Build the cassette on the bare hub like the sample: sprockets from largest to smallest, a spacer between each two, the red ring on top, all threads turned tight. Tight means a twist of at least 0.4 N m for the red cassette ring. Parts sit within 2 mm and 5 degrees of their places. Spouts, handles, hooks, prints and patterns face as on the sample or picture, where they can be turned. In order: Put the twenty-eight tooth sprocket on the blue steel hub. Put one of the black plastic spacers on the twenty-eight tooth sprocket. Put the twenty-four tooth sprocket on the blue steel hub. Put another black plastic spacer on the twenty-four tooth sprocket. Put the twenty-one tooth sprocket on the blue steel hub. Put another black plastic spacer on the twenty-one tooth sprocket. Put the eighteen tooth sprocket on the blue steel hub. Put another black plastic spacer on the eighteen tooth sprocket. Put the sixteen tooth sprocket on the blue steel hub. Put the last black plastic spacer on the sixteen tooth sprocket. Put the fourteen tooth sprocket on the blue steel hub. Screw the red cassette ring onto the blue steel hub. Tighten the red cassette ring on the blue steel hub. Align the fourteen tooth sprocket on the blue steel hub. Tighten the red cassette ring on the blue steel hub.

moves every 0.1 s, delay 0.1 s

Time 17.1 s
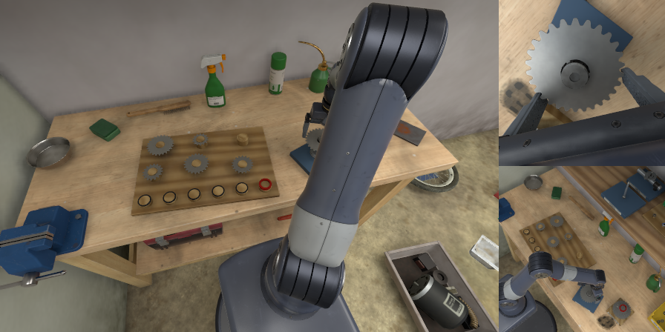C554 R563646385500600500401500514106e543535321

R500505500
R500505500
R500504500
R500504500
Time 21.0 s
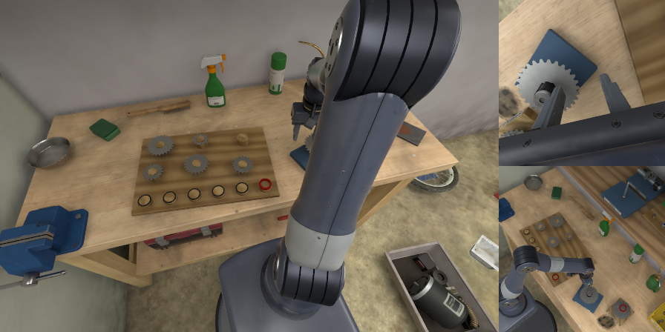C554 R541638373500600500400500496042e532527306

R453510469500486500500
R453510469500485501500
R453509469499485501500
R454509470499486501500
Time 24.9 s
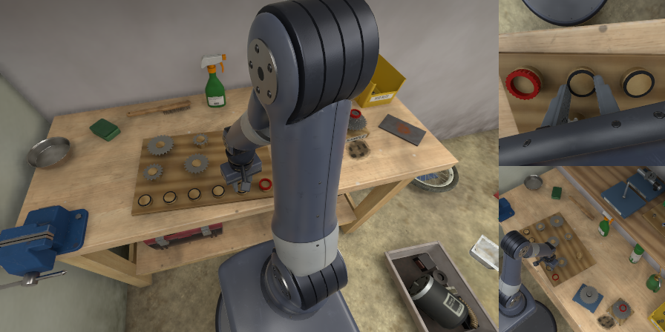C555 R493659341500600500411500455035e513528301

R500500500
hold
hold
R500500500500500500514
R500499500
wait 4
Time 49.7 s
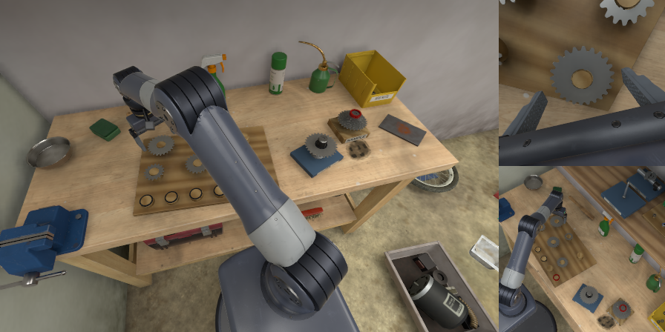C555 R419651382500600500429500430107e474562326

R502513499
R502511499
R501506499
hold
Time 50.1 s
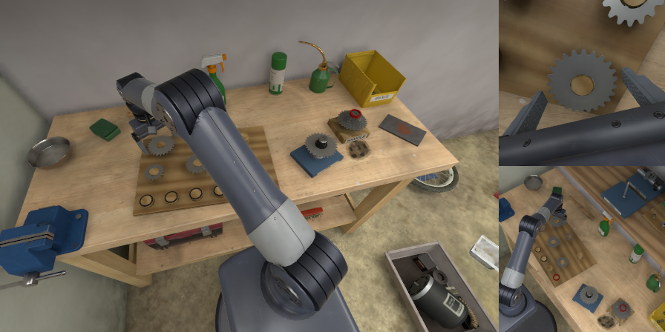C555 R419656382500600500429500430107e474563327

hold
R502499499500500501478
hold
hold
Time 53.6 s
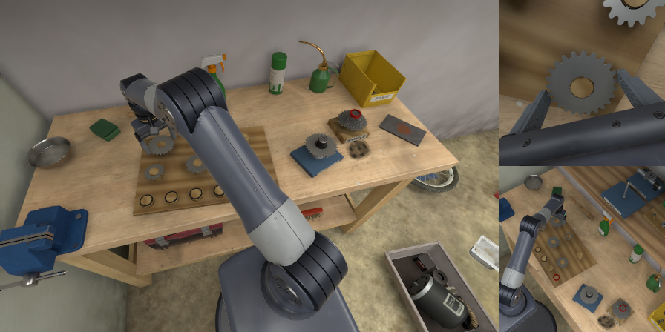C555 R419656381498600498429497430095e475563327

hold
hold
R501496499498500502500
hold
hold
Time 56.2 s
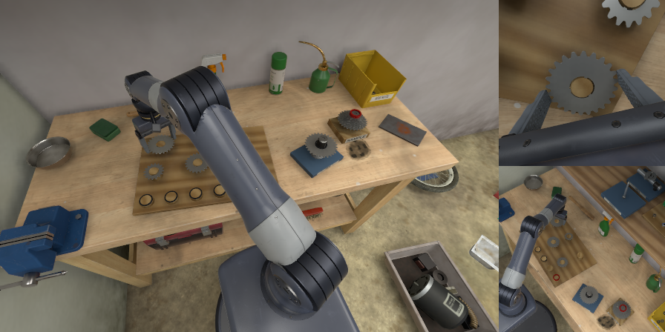C555 R419655381493600493429491430095e476563328

R502498499
R502501499
R502501500
R501501500499500500500
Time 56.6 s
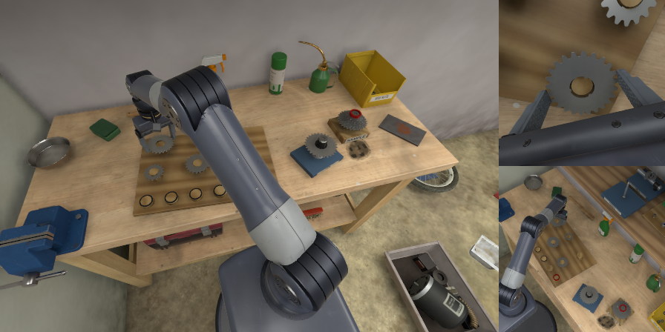C555 R419655382492599493429489430095e476563328

R502499499
R502499499500500501500
R501498499500500501500
hold
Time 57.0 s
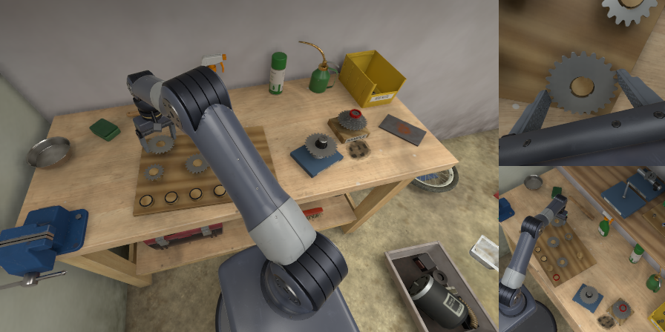C555 R419655382492599492429488430095e476563329

hold
R501499499499500501500
hold
hold
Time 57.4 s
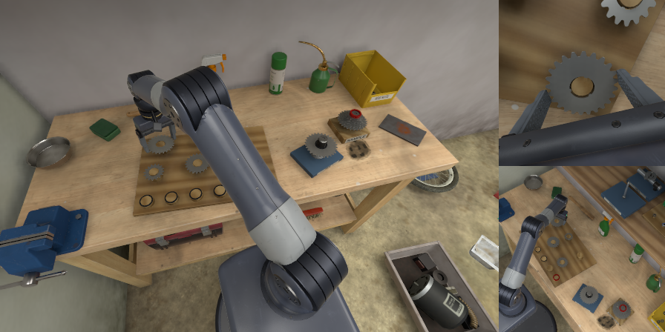C555 R419656381491599491429487430095e476563329

R501498500
R501498500500500501500
R502497499
R502496499
hold
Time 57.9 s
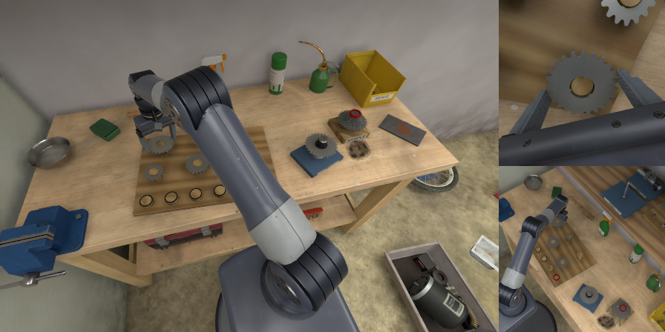C555 R419655382490599491429486430095e477563329

hold
hold
R502489499
R505481499
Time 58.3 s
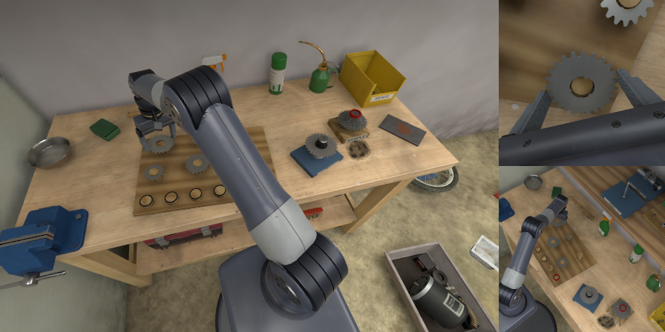C555 R419653381490599490429486430095e477562329

R516479499
R529482498500500499500
R543486498500501499500
R553491497501501499500
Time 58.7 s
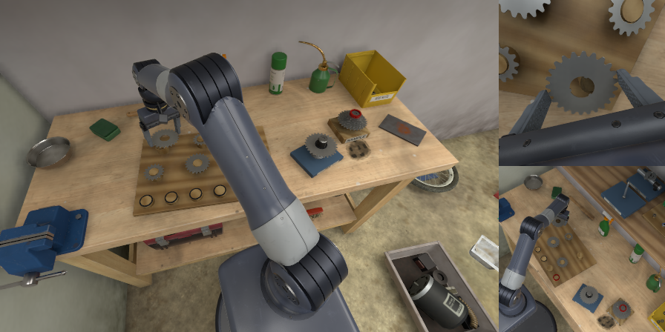C555 R430646381491599491429487431095e484553326

R556494497501501499500
R557493497501501498500
R557493497501501498500
R557493496501502498500
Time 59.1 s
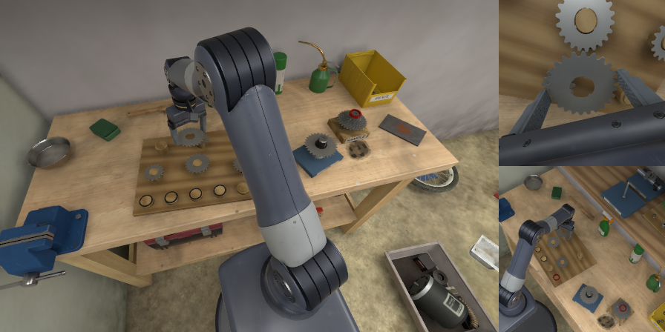C555 R454644380492599493428489432095e497543322

R556494497
R556494497501501498500
R557493497502502498500
R557493496
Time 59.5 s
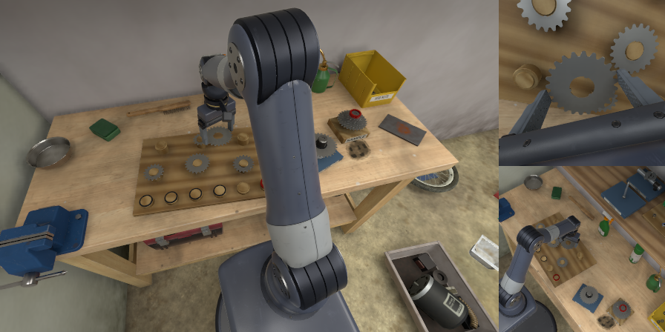C555 R478641379494600495426492433095e509536317

R557493497501501498500
R557494497501502498500
R557493497501502498500
R556493497501501498500
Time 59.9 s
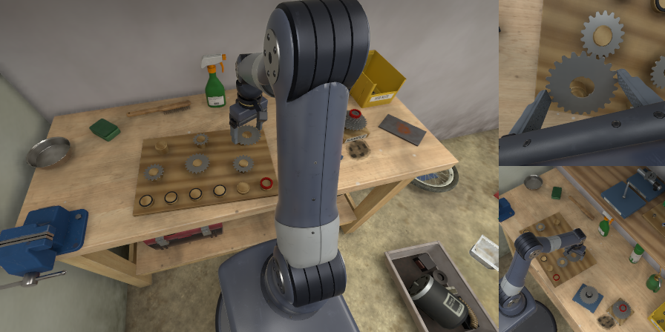C555 R503639378496600496424494435095e519532312

R556494497501501498500
R556494497501502498500
R557493497502502498500
R556493497
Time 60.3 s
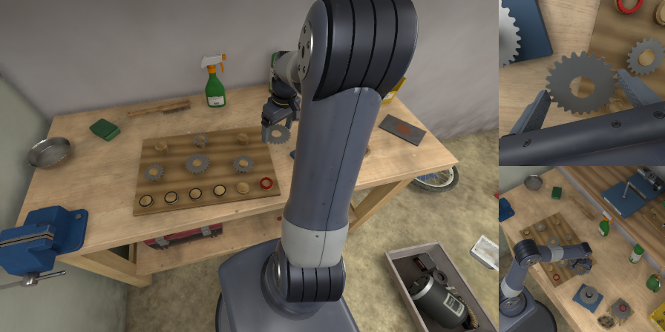C554 R529635380498600498422497437095e529529311

R557494497501501498500
R555495497
R553497497
R548500497501501499500
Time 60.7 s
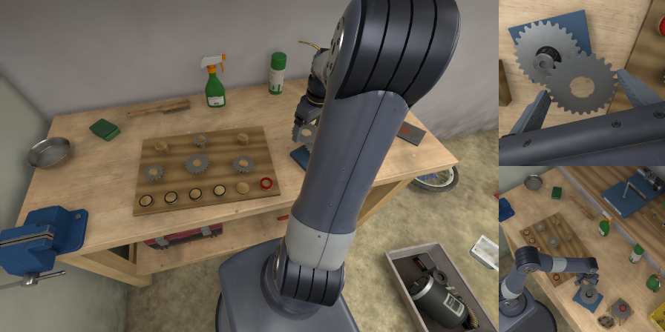C554 R553633379499600499421498438095e537529310

R532507498
R516512499500500499500
R506509500
hold
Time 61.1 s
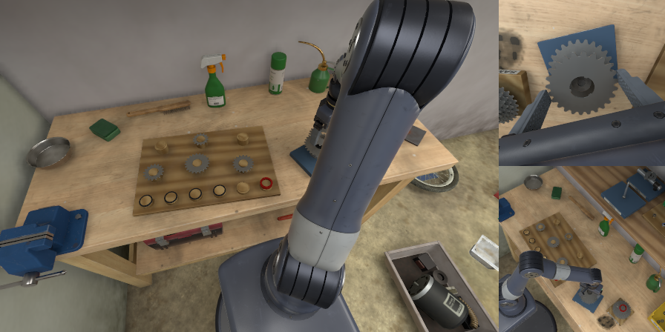C554 R562637378500600500421499438095e541530312

hold
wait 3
R498500500
hold
hold
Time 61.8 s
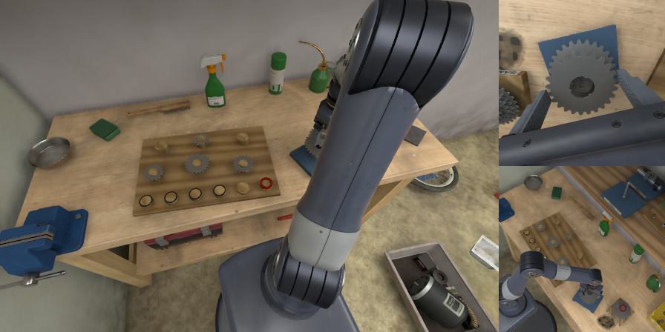C554 R562637379500600500421500438095e540530312

R500499499
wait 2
R500501499
R500502498
R501503499
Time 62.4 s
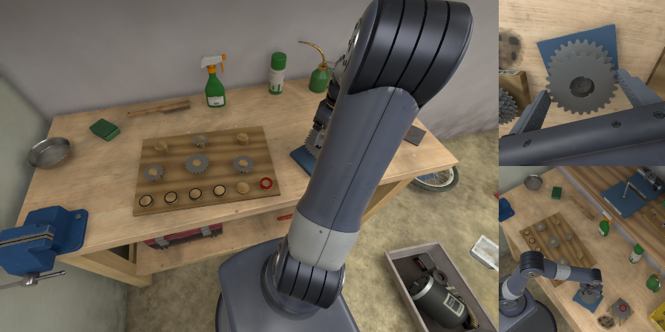C554 R562637378500600500421499438095e540530312

R501504500
R500505500
R500505499
R500505499
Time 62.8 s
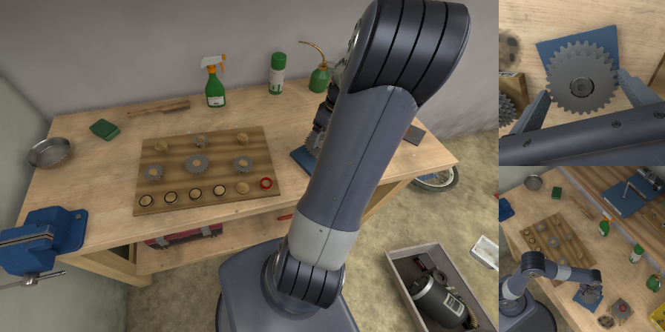C554 R562640378500600500421500438095e541531313

R500505499
R500505500
R500505500
R500506499
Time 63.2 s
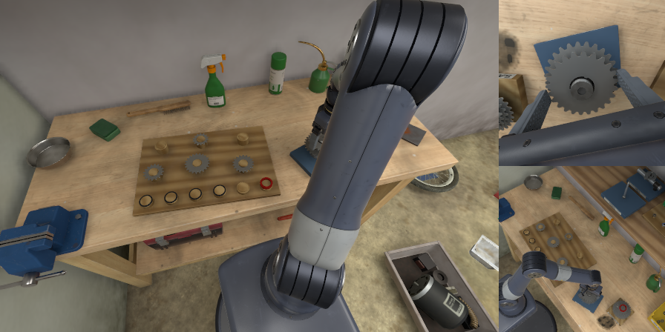C554 R562642378500600500421499438095e541532315

R500505499
R500505499
R500505500
R500505500
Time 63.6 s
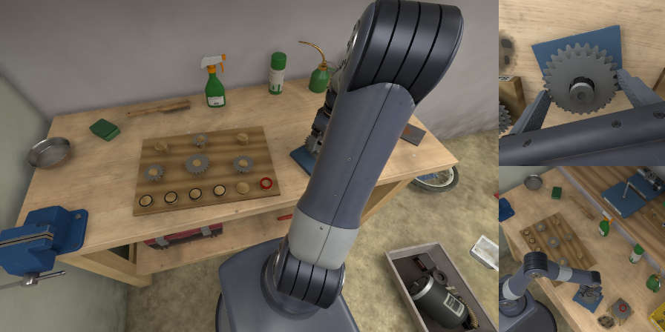C554 R562645378500600500421500438095e542532316

R500504499
R500503499
hold
hold
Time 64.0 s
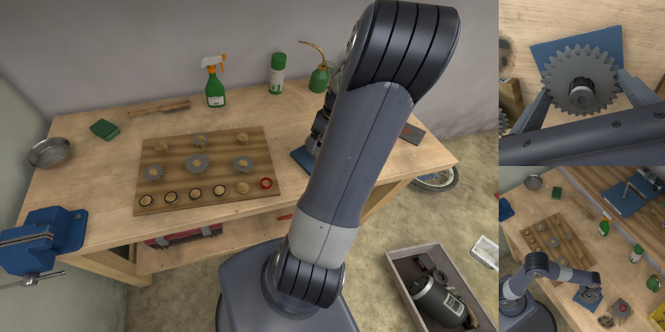C554 R562646378500600500421499438095e542533317

hold
R500499499500500500510
hold
hold
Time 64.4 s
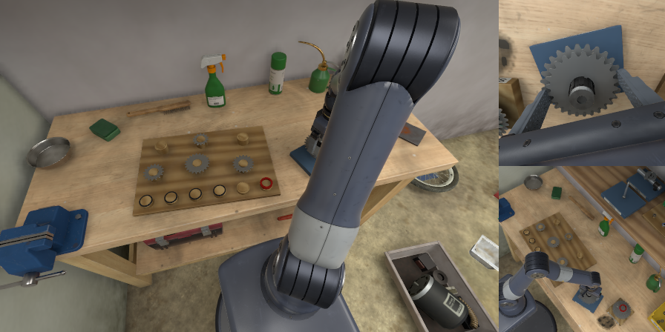C554 R562646378500600500421499438105e542533317

R500500500
R500499500
R500491500
R499481499500500500460
R497473498500500500460
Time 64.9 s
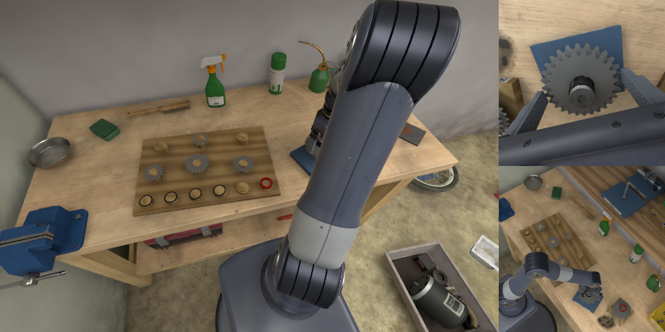C554 R562643378500600500421499438105e541532315

R494470496500500500460
R483479491500500500460
R470492486500500500464
R458502482
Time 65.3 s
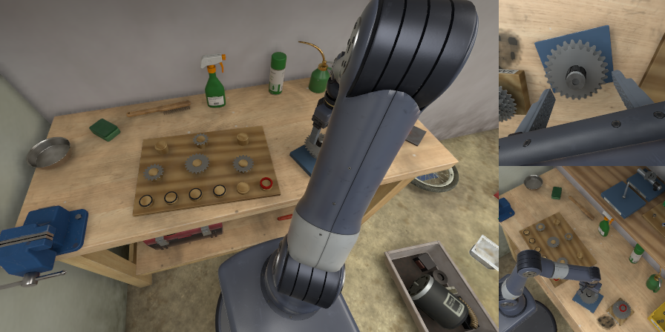C554 R557634376500600500421500439073e537528307

R452507479
R450508477
R450508477
R449508476
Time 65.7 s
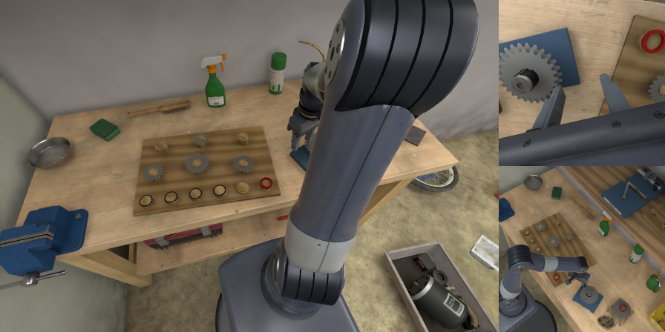C554 R536637367500600500421500439051e530525300

R449508477
R449508477
R449509477
R449509477
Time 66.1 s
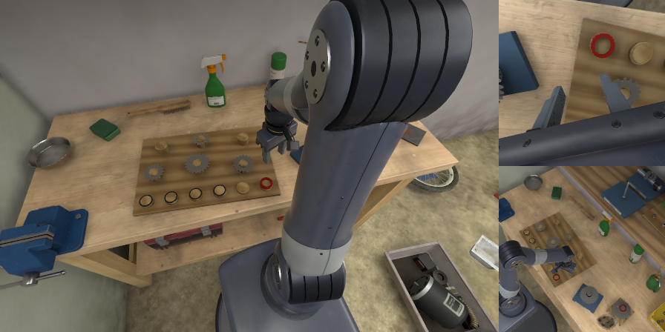C554 R514640357501600500421501438051e524524296

R449508477
R449508478
R449508477
R452512478
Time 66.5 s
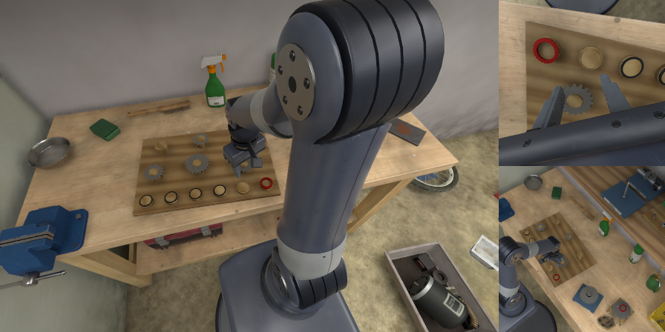C555 R490645344501600500422501438051e516525292

R457516481
R470519487
R486519494
R496513498
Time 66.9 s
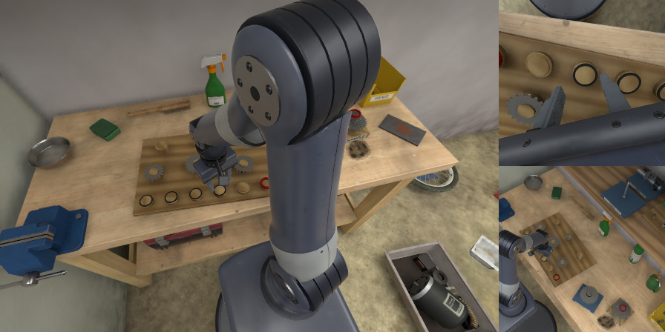C555 R475652337501600500422501438051e508528296

R499505500500499501500
hold
hold
hold
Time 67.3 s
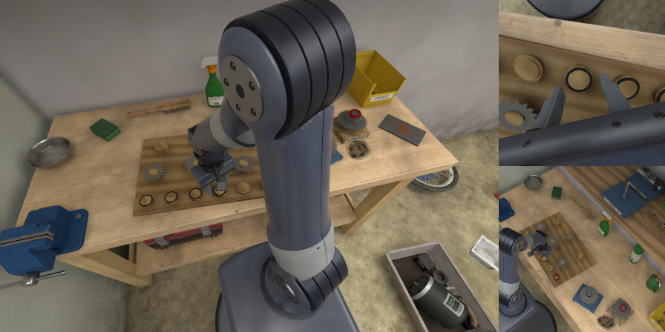C555 R475654337500600500422500437051e507528297

hold
R501499500
R502499501
hold
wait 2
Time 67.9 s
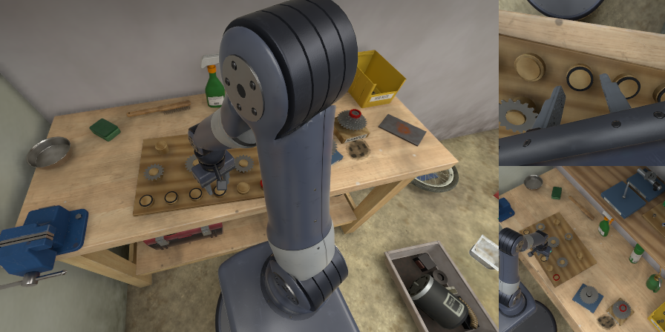C555 R475654337500600500422500437051e507528297

R501505500
R502511500
R502514501
R502512501
R502507500
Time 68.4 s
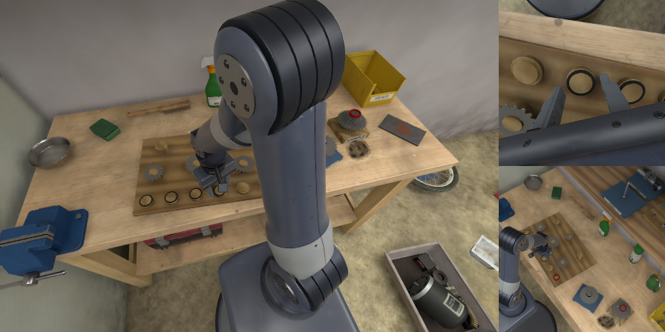C555 R475659338500600500422500437051e504530301

R501502500
hold
R501500500500500500483
hold
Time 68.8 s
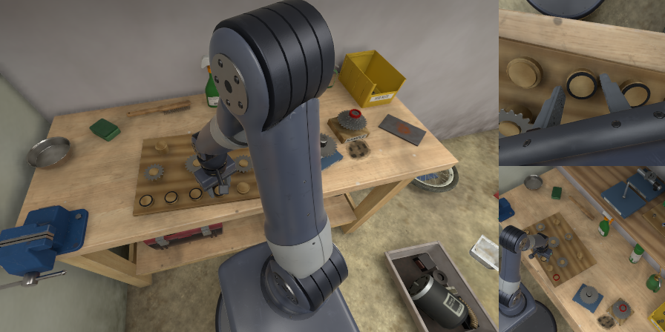C555 R475660338500600500422500437050e504530302

hold
hold
hold
hold
R500499500
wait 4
R500498500501500499500
hold
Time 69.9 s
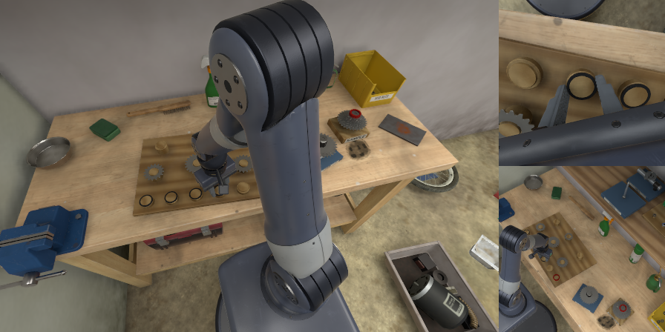C555 R475660338500600500422500437040e504530302

hold
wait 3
R501498500501500499500
hold
hold
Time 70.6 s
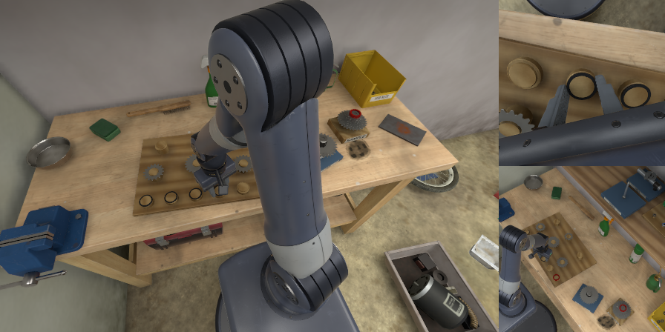C555 R475660337501600501422501437040e504530301

hold
R501498500501500499500
hold
R501498500501500498500
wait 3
R501498500502500498500
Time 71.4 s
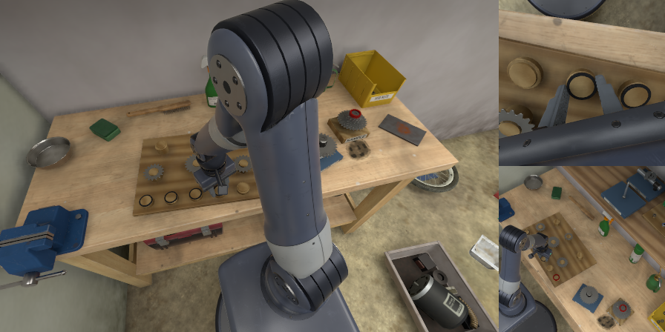C555 R475660337501600501422501437040e504530301

hold
hold
hold
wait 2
R501498500502500498500
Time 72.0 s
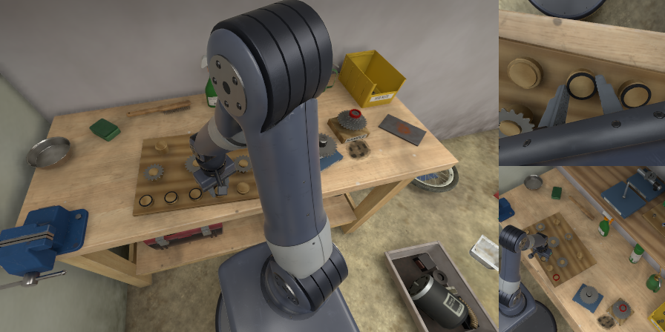C555 R475660337502600501422502437040e504530301

hold
hold
hold
R501498500502500498500
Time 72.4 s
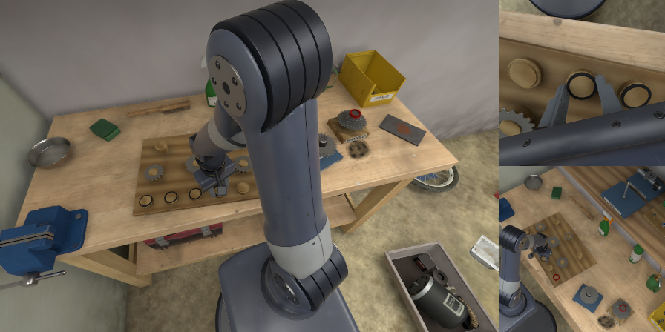C555 R475660337502600501422502437040e504530301

hold
hold
hold
R501498500502500498500
hold
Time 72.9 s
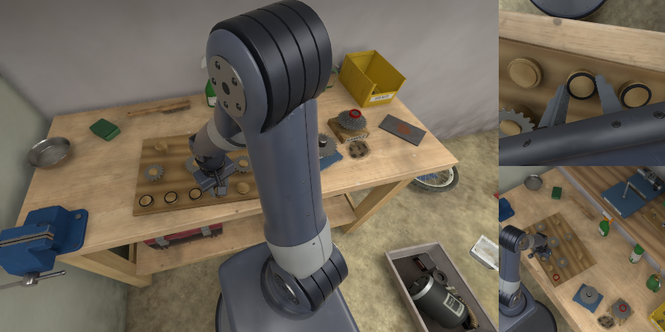C555 R475660337502600502422503437040e503530301

R501498500502500497500
hold
hold
hold
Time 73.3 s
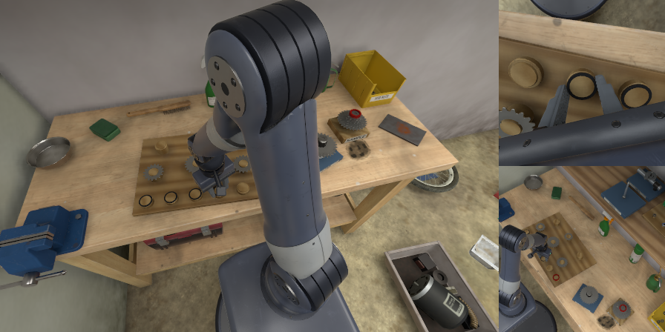C555 R475660337503600502422504438040e503530301

hold
hold
R501498501502499498500
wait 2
R501498500502499497500
hold
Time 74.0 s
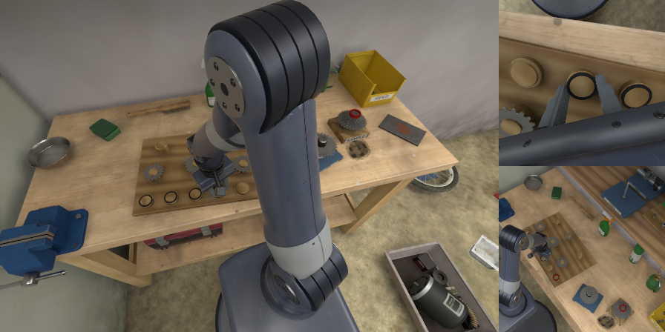C555 R475660337504600502422504438040e503530301

hold
R501498501503499498500
hold
R502496501
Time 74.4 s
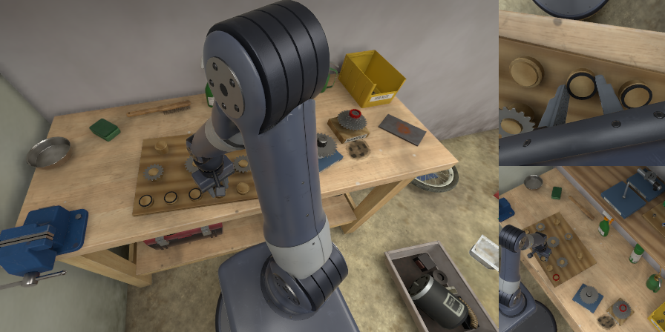C555 R475660337504600503422505438040e503530301

R502495500
hold
hold
hold
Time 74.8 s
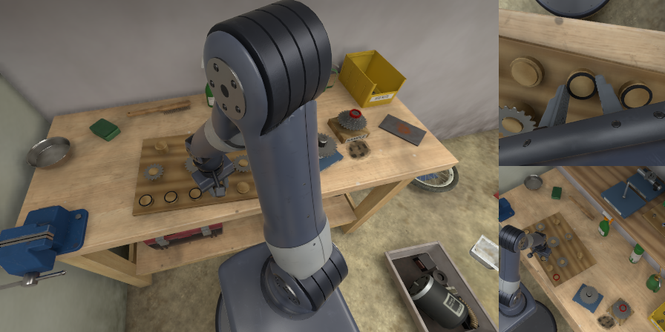C555 R476659338506600505423508437040e503530299

hold
R501500500
hold
R501495500500501500500
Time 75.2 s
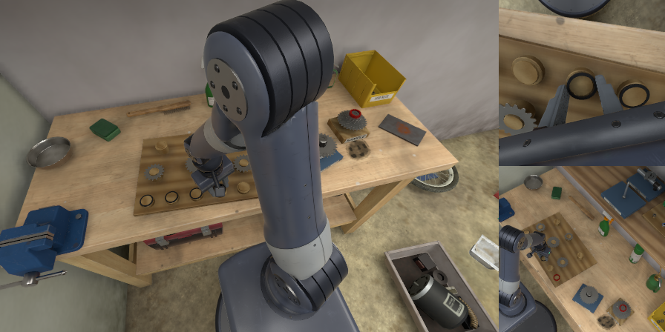C555 R475659338506600505423508437040e503530299

R501487499500502500500
R503478500500502500500
R508473503500503500500
R519475508499505500500
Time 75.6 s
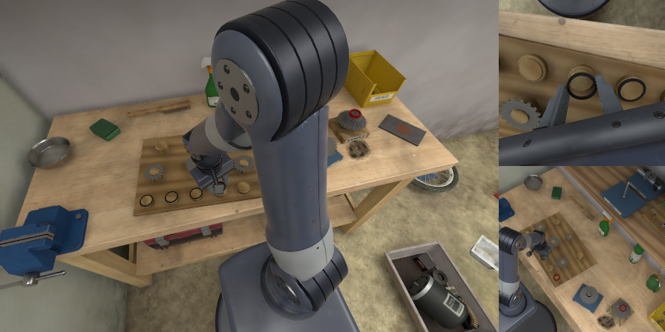C555 R476652338506600505421508439040e509527294

R532482514499506501500
R542488518500508501500
R548491520500509501500
R550492521500510501500
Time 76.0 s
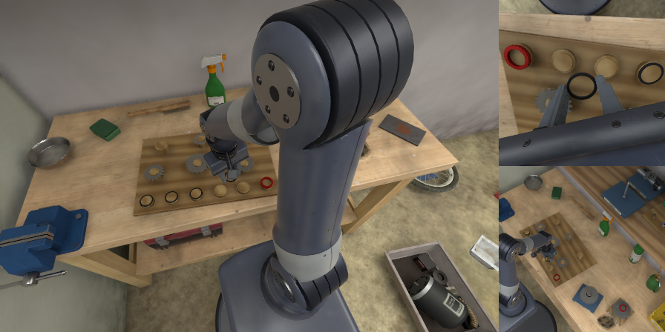C555 R490645344505600504415506447040e517525291

R550492522500511500500
R550491522500511500500
R549491522499511501500
R549491522499511501500
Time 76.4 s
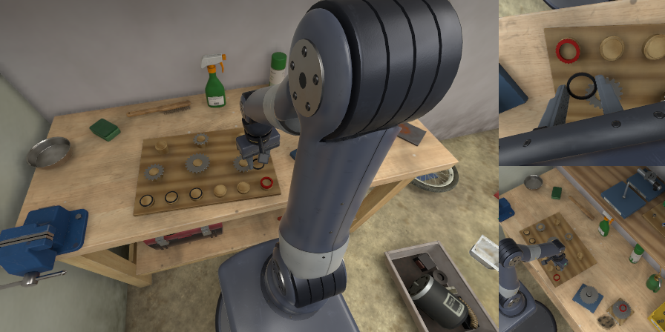C554 R513640356503600502407504462040e525524295

R549492522500511500500
R549492522500511500500
R549492522500510501500
R549491522500509501500
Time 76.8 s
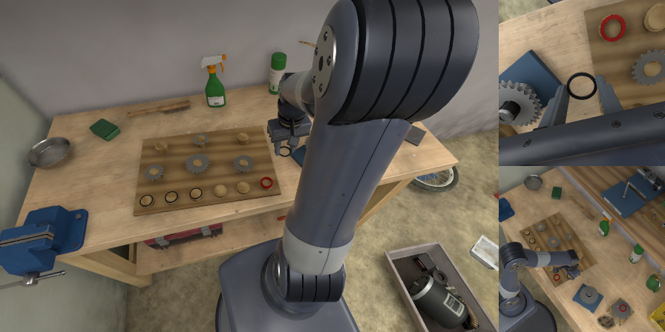C554 R534637366501600501402501478040e531525300

R549491521500509500500
R547493520499507500500
R545497519499506500500
R535502516500504500500
